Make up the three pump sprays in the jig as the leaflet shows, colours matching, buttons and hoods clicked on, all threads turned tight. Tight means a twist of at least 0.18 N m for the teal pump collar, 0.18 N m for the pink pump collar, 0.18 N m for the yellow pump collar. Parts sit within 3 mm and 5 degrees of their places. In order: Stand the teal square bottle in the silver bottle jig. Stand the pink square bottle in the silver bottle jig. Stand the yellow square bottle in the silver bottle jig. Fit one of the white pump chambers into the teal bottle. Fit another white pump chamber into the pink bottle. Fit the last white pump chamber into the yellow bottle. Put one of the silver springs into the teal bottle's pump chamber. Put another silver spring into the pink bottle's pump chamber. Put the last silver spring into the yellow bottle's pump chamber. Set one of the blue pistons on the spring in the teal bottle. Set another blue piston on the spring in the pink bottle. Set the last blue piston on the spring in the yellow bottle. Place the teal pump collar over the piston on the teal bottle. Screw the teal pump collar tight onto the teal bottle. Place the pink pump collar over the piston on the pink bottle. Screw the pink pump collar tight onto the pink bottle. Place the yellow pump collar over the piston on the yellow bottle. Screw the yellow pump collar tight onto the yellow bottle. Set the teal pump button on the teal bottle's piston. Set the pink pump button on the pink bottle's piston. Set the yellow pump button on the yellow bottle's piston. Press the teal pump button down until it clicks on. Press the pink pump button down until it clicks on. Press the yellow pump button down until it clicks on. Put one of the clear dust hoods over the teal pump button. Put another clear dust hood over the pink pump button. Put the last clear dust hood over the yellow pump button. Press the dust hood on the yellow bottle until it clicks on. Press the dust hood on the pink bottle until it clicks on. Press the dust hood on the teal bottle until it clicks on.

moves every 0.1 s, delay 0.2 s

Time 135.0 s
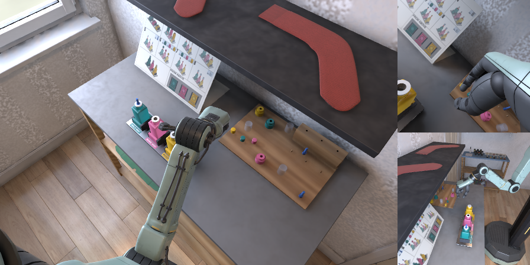C557 R510688372503599510546490588008t520537649i521575651m508552590r487549579e465674269

R545508475
R545508475
R546509475
R546509476499500499500
R546508476
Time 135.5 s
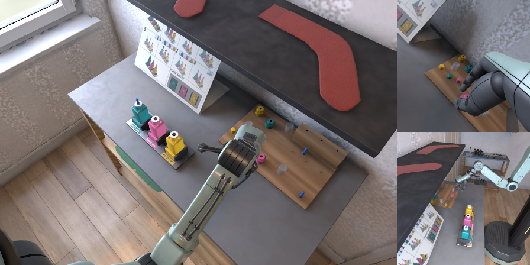C557 R537693356503600509547490588008t520537649i521575651m508552590r487549579e472674265

R546508475
R546508475
R545509475
R546509475
R545510476
